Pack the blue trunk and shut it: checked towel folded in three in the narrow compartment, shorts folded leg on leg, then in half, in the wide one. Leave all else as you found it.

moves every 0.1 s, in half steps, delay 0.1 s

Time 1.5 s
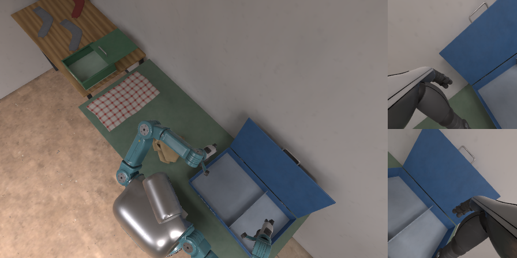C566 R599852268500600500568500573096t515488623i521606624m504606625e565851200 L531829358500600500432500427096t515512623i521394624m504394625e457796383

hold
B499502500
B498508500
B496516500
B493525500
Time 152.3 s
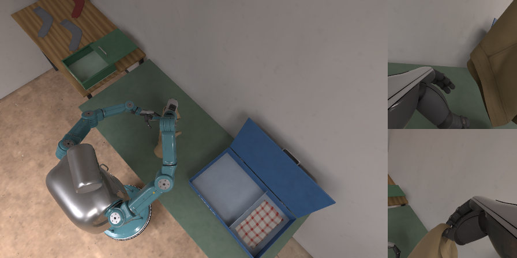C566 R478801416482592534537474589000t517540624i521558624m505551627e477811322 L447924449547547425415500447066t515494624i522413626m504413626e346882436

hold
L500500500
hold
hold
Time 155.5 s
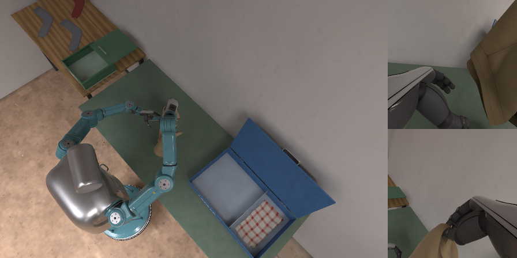C566 R478801416481592534537475589000t517540624i521558624m505551627e477811322 L447924449547547425415500447066t515494624i522413626m504413626e346882436

hold
hold
hold
hold
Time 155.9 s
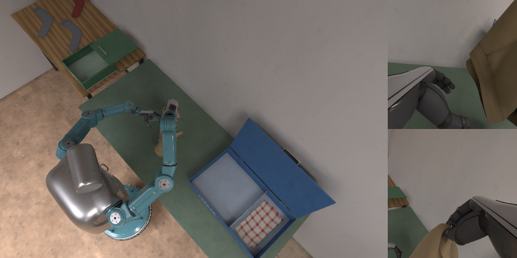C566 R478801416481592534537475589000t517540624i521558624m505551627e477811322 L447924449547547425415500447066t515494624i522413626m504413626e346882436

hold
hold
hold
hold
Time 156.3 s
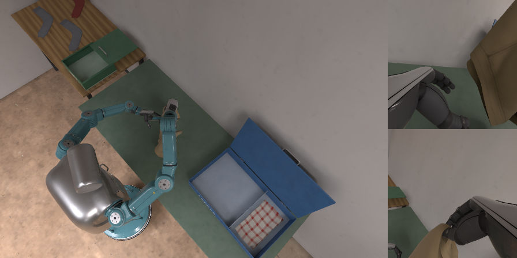C566 R478801416481592534537475589000t517540624i521558624m505551627e477811322 L447924449547547425415500447066t515494624i522413626m504413626e346882436

hold
hold
hold
hold
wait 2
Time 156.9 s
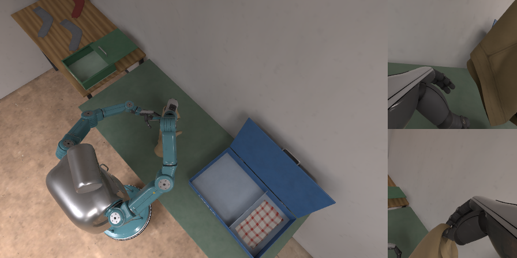C566 R478801416481592534537475589000t517540624i521558624m505551627e477811322 L447924449547547425415500447066t515494624i522413626m504413626e346882436

hold
hold
hold
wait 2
L500504493499500497500
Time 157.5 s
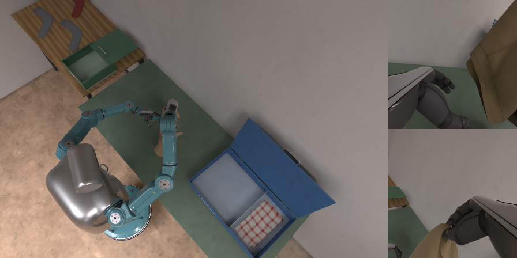C566 R478801416481592534537475589000t517540624i521558624m505551627e477811322 L447924449547547425415500447066t515494624i522413626m504413626e346882436

L499510483498500496500
L500518472493500496500
L500522469491500495500
L501522468491500495500
